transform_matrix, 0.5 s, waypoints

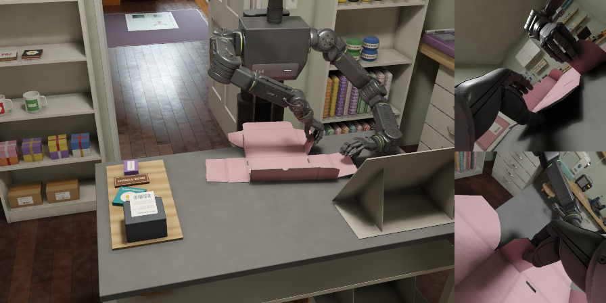R 387 101 58, 1 -7 -100, -13 99 -7, 0, tips 12 32 104, 16 43 106, 3 42 105, -11 39 103, -23 40 92. L 493 206 43, 24 -75 -62, -19 59 -78, 50, tips 12 -8 104, 18 -70 106, 3 -71 105, -10 -71 102, -22 -70 93. Base. Camera 1923 -443 975, -85 12 -52, 13 99 1
right matrix: -0.992 -0.128 0.007 0.387 -0.128 0.989 -0.071 0.101 0.002 -0.071 -0.997 0.058; gripper: 0.000; thumb: 0.012 0.032 0.104; index: 0.016 0.043 0.106; middle: 0.003 0.042 0.105; ring: -0.011 0.039 0.103; little: -0.023 0.040 0.092
left matrix: -0.952 -0.190 0.240 0.493 -0.306 0.591 -0.746 0.206 0.000 -0.784 -0.621 0.043; gripper: 0.050; thumb: 0.012 -0.008 0.104; index: 0.018 -0.070 0.106; middle: 0.003 -0.071 0.105; ring: -0.010 -0.071 0.102; little: -0.022 -0.070 0.093
base: 0.000 0.000 0.000

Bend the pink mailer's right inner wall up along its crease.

right matrix: -0.992 -0.128 0.007 0.387 -0.128 0.989 -0.069 0.101 0.001 -0.069 -0.998 0.059; gripper: 0.004; thumb: 0.013 0.028 0.104; index: 0.016 0.049 0.107; middle: 0.003 0.045 0.105; ring: -0.011 0.043 0.103; little: -0.023 0.043 0.092
left matrix: -0.952 -0.190 0.240 0.493 -0.307 0.591 -0.746 0.206 0.000 -0.784 -0.621 0.043; gripper: 0.049; thumb: 0.013 -0.009 0.104; middle: 0.003 -0.070 0.105; little: -0.023 -0.073 0.091
